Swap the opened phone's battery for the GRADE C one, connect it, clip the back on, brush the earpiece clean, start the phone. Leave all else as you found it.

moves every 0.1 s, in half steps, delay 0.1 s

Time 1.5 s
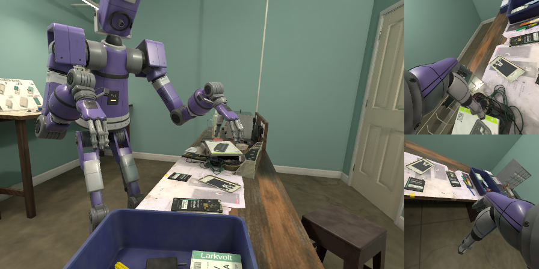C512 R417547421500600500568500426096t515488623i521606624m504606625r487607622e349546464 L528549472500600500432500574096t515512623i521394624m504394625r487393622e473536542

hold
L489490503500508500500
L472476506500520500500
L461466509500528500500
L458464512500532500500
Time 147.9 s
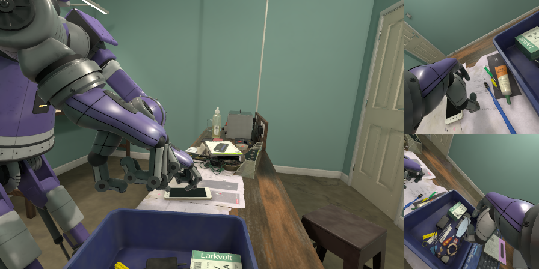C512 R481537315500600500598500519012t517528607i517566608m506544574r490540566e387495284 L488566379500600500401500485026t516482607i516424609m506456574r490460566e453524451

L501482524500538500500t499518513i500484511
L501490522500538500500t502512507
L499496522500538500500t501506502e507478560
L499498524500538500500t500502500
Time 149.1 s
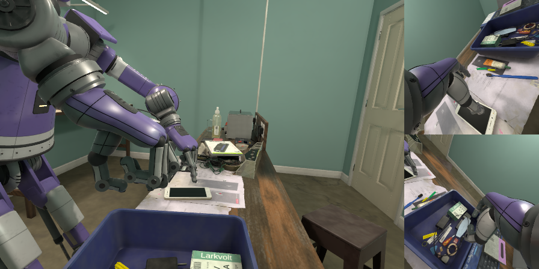C512 R481537315500600500598500519012t517528607i517566608m506544574r490540566e387495284 L488560394501600499423501564061t515505624i515402625m506456574r490460566e455511485

L500500520500536500500e504464532
L501500522500538500500
L499502522498538502500
L499504522498538502500
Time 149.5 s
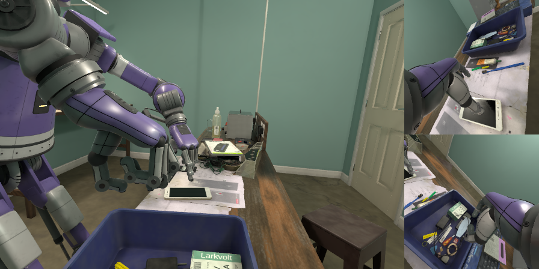C512 R481537315500600500598500519012t517528607i517566608m506544574r490540566e387495284 L488560399501600499444501583061t515505624i515402625m506456574r490460566e455504492

L501508524500538500500
L501514524500538500500
L499530526500538500500
L500554532500538500500
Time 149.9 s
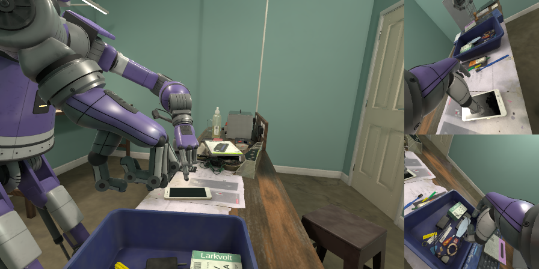C512 R481537315500600500598500519012t517528607i517566608m506544574r490540566e387495284 L488562404500600499469501595061t515505624i515402625m506456574r490460566e456499495

L499554526500530500500
L499530512
hold
L500500500
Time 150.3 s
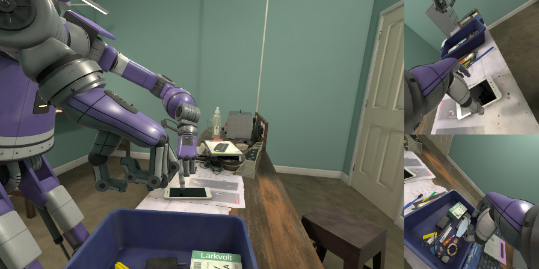C512 R481537315500600500598500519012t517528607i517566608m506544574r490540566e387495284 L488571408500600498489502599061t515505624i515402625m506456574r490460566e455500495

hold
L500512502
L500532502
L498540500
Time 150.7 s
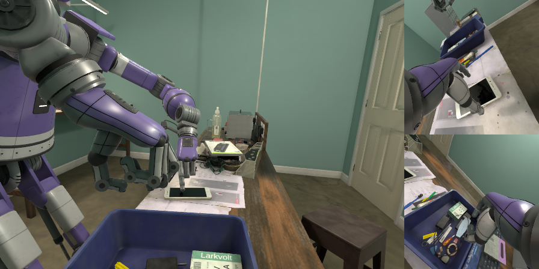C512 R481537315500600500598500519012t517528607i517566608m506544574r490540566e387495284 L488573409500600499488501599061t515505624i515402625m506456574r490460566e455500495

L498536500
L500528500
L500520500
L500512500
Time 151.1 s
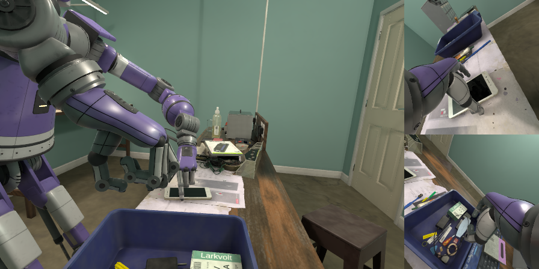C512 R481537315500600500598500519012t517528607i517566608m506544574r490540566e387495284 L488580409500600498489501599061t515505624i515402625m506456574r490460566e454504493

hold
L500502500
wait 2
Lt500495500i500506500
hold
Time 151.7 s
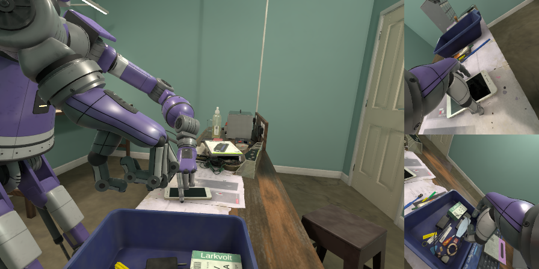C512 R481537315500600500598500519012t517528607i517566608m506544574r490540566e387495284 L488581409500600499488501599061t515505624i515402625m506456574r490460566e454505493

Li500506500
Lt500495500i500506496
Lt500495500i500506494
Lt500494499i500502499
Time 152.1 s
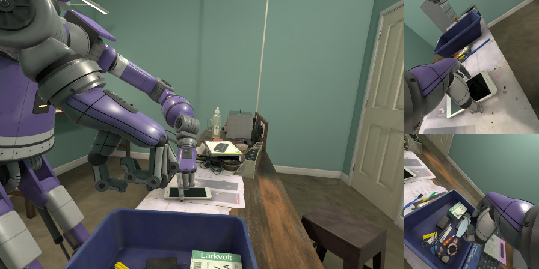C512 R481537315500600500598500519012t517528607i517566608m506544574r490540566e387495284 L488581409500600499488501599052t515501624i515411623m506456574r490460566e454505493

Lt500494497i500499502
Lt500494501i500505501
Lt500495502i501510499m500500497r500499498
Lt500493502i501512497r500500497
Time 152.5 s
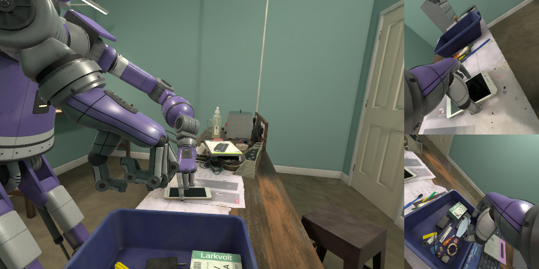C512 R481537315500600500598500519012t517528607i517566608m506544574r490540566e387495284 L488581409500600498488502599049t515497623i515412623m506456574r490460566e454505493

Lt500491501i501510497m500500497
Lt500492500i500507498m500500497r500500497
Lt500492500m500500497
Lt500491500i500505499m500500497r500499497
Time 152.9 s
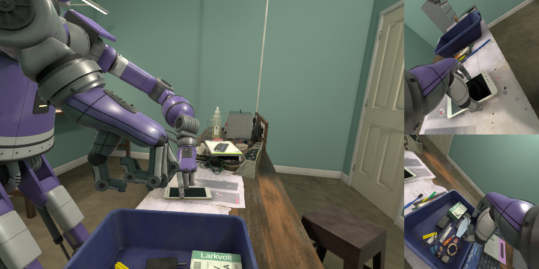C512 R481537315500600500598500519012t517528607i517566608m506544574r490540566e387495284 L488581409500600498488502599045t515497624i515417620m506456570r490460562e454505493

Lt501489500i501507498m500500497
L500506500t500488501i501508498m500500497r500499497
L500510500t500487501i501510498
L500510500t500487500m500499498r500499498
hold
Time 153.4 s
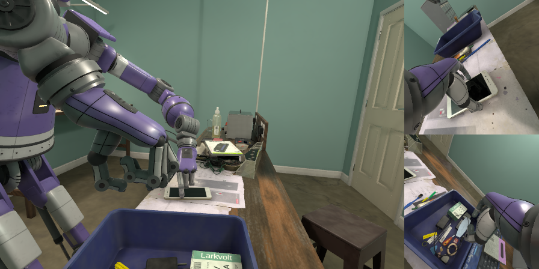C512 R481537315500600500598500519012t517528607i517566608m506544574r490540566e387495284 L488581409500600499488501599045t515497624i515417619m506456565r490458558e454505493

Lt500486500m500499498r500499498
hold
hold
hold
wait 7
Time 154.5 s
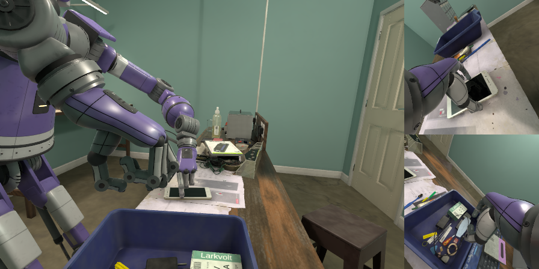C512 R481537315500600500598500519012t517528607i517566608m506544574r490540566e387495284 L488581409500600499488501599046t515497624i515417619m506455563r490457556e454505493

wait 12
Lt500493501i500505500
Lt500501500i500501500
Lt501501501i500499502
Lt501502501i500498504
Lt502502500i500497505
Lt501502500i500495506
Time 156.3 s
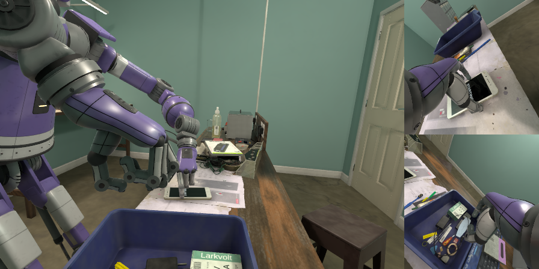C512 R481537315500600500598500519012t517528607i517566608m506544574r490540566e387495284 L488581408500600498489502599049t516500625i516418620m506455563r490457556e454505493

L498514502t501506500i500488505m500501504r500501504
Lt498505500i499483503m500501507r500502506
Lt498501500i499478500m500502508r500503507
Li500490498m500500506r500501505
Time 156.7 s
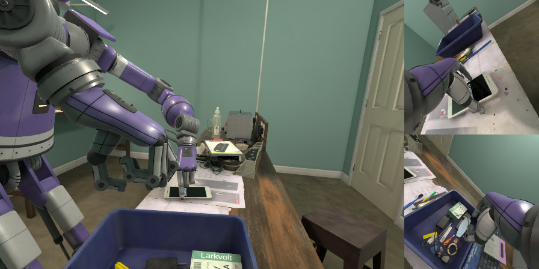C512 R481537315500600500598500519012t517528607i517566608m506544574r490540566e387495284 L488581409500600497489503599058t517505625i515408627m506456567r490458559e453505493

Lt498495501i500502500m500500504r500500504
Lt498490502i500510502m500499500r500499501
Lt499485503i500514502m500500497r500500497
Lr500500497
